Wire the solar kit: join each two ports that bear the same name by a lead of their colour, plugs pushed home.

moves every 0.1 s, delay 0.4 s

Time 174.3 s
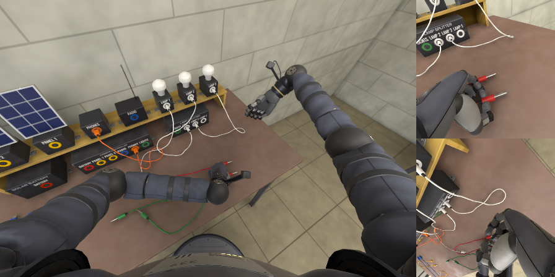C552 R539615375416525452510594533007t517531606i518563608m507544574r490540566l479539560e586580309 L521663327540591513530500405001t518465605i519443607m507455562r490458556l478459551e429613291 E500553

Lt501494497i502508496
hold
hold
hold
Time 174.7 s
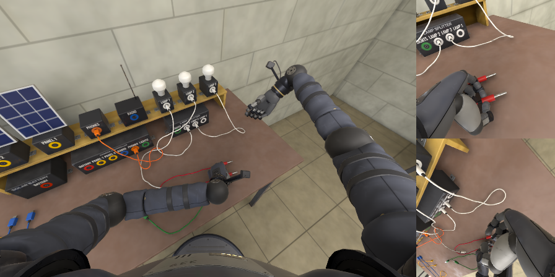C552 R539615375416525452510594533007t517531606i518563608m507544574r490540566l479539560e586580309 L521663327540591513530500405001t518465605i519443607m507455562r490457556l478458551e429620280 E500553

L499490500500499501500
L497480499500498501500
L485474499499494500500
L470474499498489499500
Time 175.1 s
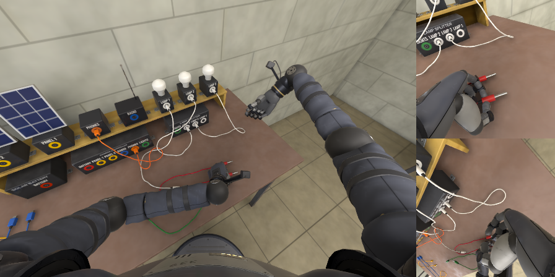C552 R539615375416525452510594533007t517531606i518563608m507544574r490540566l479539560e586580309 L521663327541590513530500405001t518465605i520443607m507455562r490457556l478458551e429620279 E500553

L460477498497486498500t501492496
L456480498497484498500t501490495i501511494e477498491
L455482498496484498500t501488493i501513492e476497492
L455483499496484498500t501486492i502514491e477496491
